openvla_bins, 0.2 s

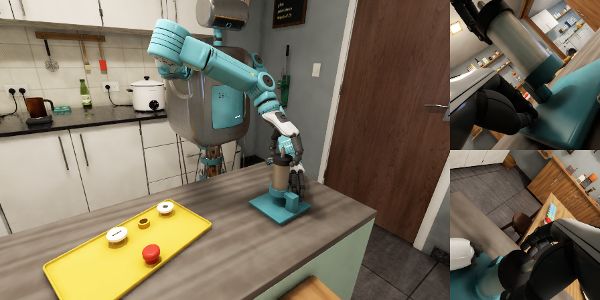R 175 21 676, -1 93 36, 56 30 -77, 67, tips 15 6 124, 24 88 125, 7 88 125. L 234 155 741, -2 95 -30, 2 30 95, 0, tips 13 -48 122, 22 -51 126, 4 -51 127. Base. Camera 437, 1 -93 -36

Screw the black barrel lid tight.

128 128 128 130 59 100 178 128 128 128 128 128 128 128 128 128 128 128 128 128 128 128 0 128 128 128 128 128 128 128 128 128 128 128 128
